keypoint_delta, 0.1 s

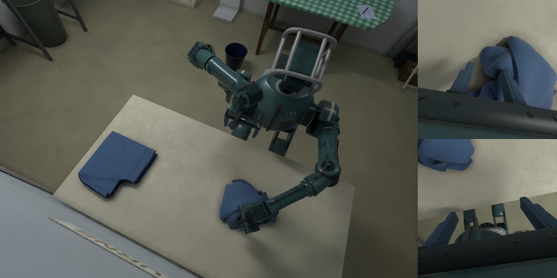R 159 777 464, 0 100 0, -91 0 42, 110. L 183 1047 148, -19 98 -4, -22 0 97, 48. Base. Camera 1915, 4 88 47, 100 -4 0

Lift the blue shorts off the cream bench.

L503501498501500499500500499 B500500500
